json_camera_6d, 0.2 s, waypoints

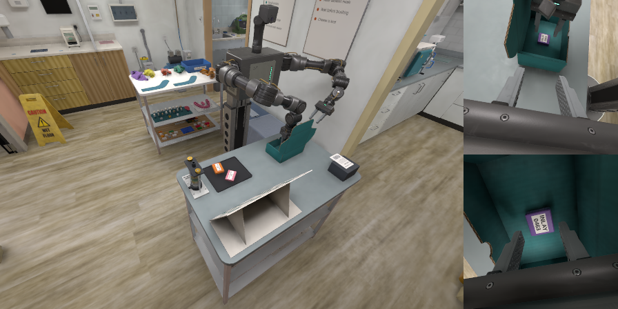R 356 -60 1274, -4 75 66, 57 56 -61, 52. L 546 -232 1276, -64 76 11, -56 -57 60, 48. Base. Camera 1659, 4 -75 -66
{"right": {"position": [0.356, -0.060, 1.274], "rotation": [0.823, -0.351, 0.446, 0.566, 0.559, -0.605], "gripper": 0.052}, "left": {"position": [0.546, -0.232, 1.276], "rotation": [-0.523, -0.324, -0.788, -0.562, -0.565, 0.604], "gripper": 0.048}, "base": [0.000, 0.000, 0.000]}

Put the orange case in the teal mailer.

{"right": {"position": [0.347, -0.090, 1.242], "rotation": [0.824, -0.350, 0.446, 0.566, 0.559, -0.606], "gripper": 0.089}, "left": {"position": [0.546, -0.232, 1.276], "rotation": [-0.523, -0.323, -0.788, -0.562, -0.565, 0.604], "gripper": 0.048}, "base": [0.000, 0.000, 0.000]}
